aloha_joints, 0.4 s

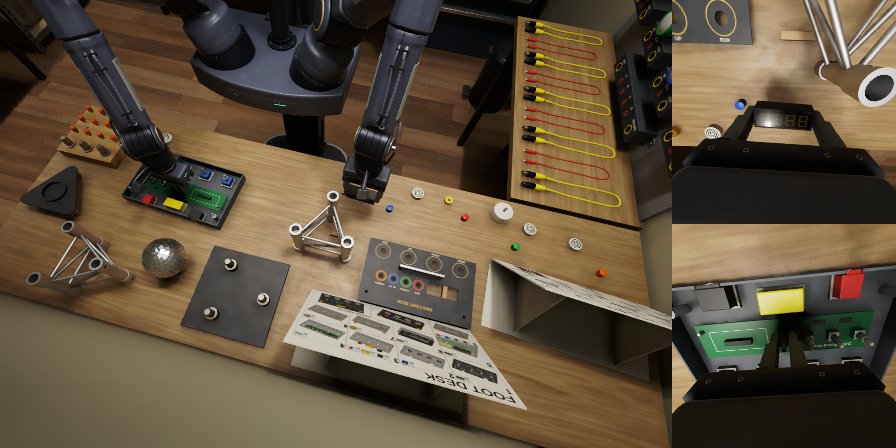R joints -3 57 -3 101 -39 28 41, 461 -159 29, 0 0 -100, -6 -100 0, 13. L joints 26 32 -1 117 -40 27 5, 367 354 90, 0 0 -100, -5 -100 0, 79. Torso joints 580. Base. Camera 806 370 858, -39 -7 -92, -26 97 3
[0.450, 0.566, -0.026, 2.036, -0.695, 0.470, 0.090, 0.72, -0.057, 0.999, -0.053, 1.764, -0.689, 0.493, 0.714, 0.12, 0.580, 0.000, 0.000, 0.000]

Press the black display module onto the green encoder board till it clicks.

[0.443, 0.557, -0.024, 2.041, -0.693, 0.476, 0.094, 0.63, -0.057, 0.992, -0.051, 1.766, -0.687, 0.499, 0.711, 0.23, 0.580, 0.000, 0.000, 0.000]
